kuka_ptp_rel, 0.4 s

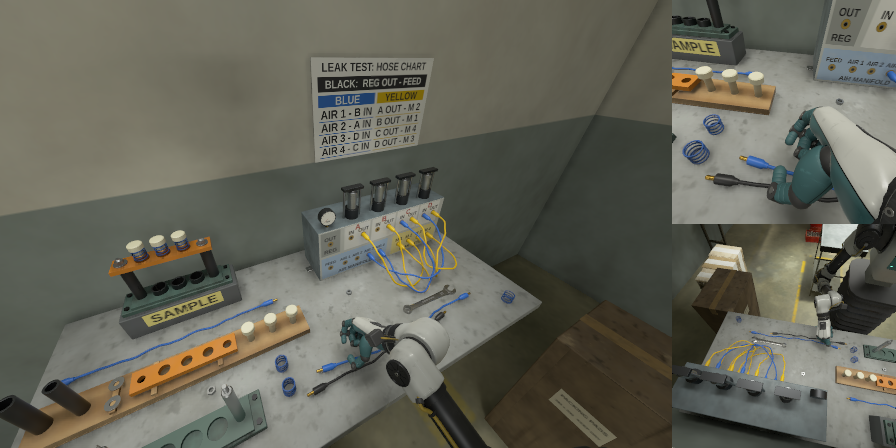R joints -15 22 134 35 -68 32, 371 -183 899, 4 55 -84, 100 -8 0, 18, tips 17 24 106, 17 70 108, 7 43 74, -10 40 66, -21 39 59. Torso joints 379. Base. Head -22 33. Camera 82 -37 1500, 77 -31 -56, -38 -93 0

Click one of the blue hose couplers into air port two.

PTP_REL {A1 1.15, A2 -7.76, A3 -2.66, A4 -3.36, A5 -1.73, A6 -5.86}
GRIP(17.4)
